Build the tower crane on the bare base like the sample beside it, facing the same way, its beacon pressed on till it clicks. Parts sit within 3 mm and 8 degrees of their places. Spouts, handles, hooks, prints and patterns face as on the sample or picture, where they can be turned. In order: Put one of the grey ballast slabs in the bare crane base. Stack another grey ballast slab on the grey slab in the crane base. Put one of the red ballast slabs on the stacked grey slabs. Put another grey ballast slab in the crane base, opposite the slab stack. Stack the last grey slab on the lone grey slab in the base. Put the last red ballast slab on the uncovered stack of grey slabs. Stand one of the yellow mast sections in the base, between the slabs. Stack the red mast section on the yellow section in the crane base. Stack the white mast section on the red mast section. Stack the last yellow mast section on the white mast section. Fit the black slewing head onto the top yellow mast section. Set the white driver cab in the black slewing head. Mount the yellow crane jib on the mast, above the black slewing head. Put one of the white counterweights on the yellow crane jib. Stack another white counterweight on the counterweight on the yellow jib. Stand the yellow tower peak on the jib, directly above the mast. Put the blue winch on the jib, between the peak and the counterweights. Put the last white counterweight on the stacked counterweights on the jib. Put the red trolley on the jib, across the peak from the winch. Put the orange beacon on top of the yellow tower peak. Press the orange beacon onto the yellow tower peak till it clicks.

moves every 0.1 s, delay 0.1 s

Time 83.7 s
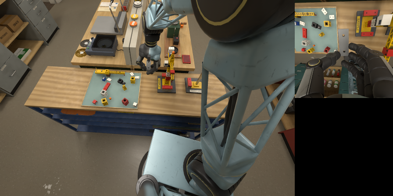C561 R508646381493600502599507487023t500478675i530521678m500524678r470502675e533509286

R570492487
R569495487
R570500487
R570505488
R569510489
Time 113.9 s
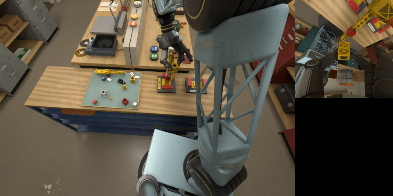C561 R543632376533585460575501566028t500473675i530595677m500524677r470596676e529517302

R564498525501470499500
R564500526501469499500
R564501527501469499500
R563502527501471499500
R559502525501476499500
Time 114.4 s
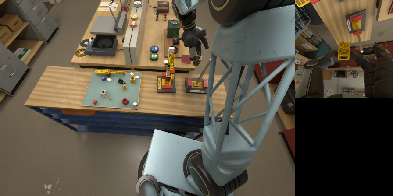C561 R578632391549586484528501596028t500473675i530595677m500524677r470596676e538514301

R553503523501482499500
R540503518502490499500
R525503512501496499500
R511501506501498499500
hold
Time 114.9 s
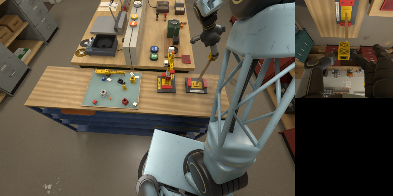C561 R599633400552585496507501600028t500473675i530595677m500524677r470596676e543515304

hold
R500500500
hold
hold
R498505502499501500500
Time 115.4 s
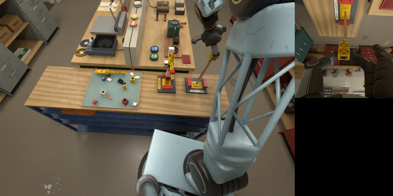C561 R600634400552585497506500600028t500473675i530595677m500524677r470596676e543515304

R497510505
R498510504
R499507501
R500506499
R500508500
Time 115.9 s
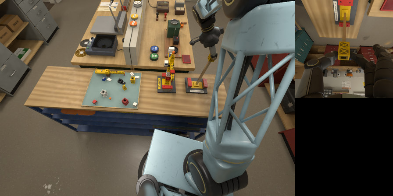C561 R599637402552585496507501600028t500473675i530595677m500524677r470596676e543517308

R500515500
R500523500
R500535500
R500543501
R500547500
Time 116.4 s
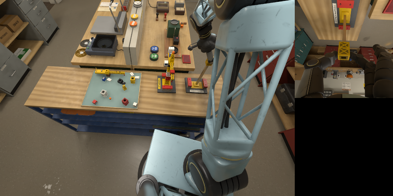C561 R599651402552585496507501600028t500473675i530595677m500524677r470596676e540523316

R500547500
R500547501
R500547500
R499548500
R499547501
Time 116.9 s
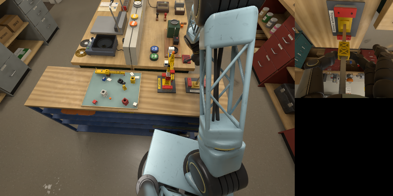C561 R599677401553585495507501600028t500473675i530595677m500524677r470596676e536535331

R500547501
R500545500
R499537500
R499527500
R500516500
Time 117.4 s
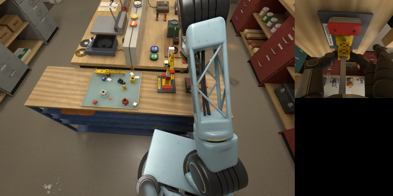C561 R599701401553585495507501600028t500473675i530595677m500524677r470596676e532549343

R500507501
R499502501
hold
hold
Rt500507498m500489497
Rt500501500m500499500
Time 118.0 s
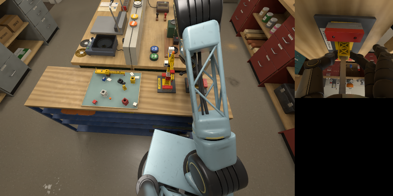C561 R599704402552585496507501600030t500471676i530595677m500525678r470596676e532550344

Rt500499500m500501500
R500500500
Rt500500499m500501500
Rt500499500m500501500
Rt500496500i500502499m500505500r500502499
Rt500493500i500516491m500507500r500515491
Rt500493500i500519489r500521487
R500500500t500496500i500519488m500504500r500522486
Rt500499500i500516489r500515489
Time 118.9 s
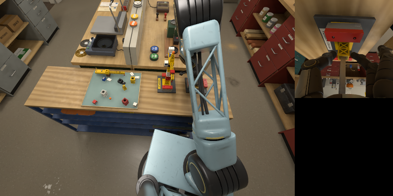C561 R599704401552585496507501600045t500464676i530609669m500532678r470611668e532550344

Ri500512491r500509493
R498497500i500508493r500504496
R495491500r500505496
R493485500i500503497r500504496
R494481500i500503497r500504496
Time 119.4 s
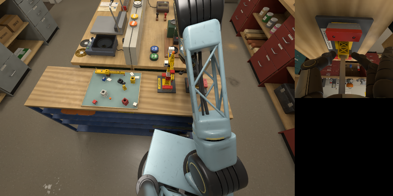C561 R597701402552585496507500600046t500464676i530620661m500533678r470622659e532549343

R497473501i500503497r500502498
R500461501i500503497
R501450500t500501500i500505496m500499500
R499443499t500505499i500504496m500494499r500497502
R495440499t500501500i500505495m500499500r500499500
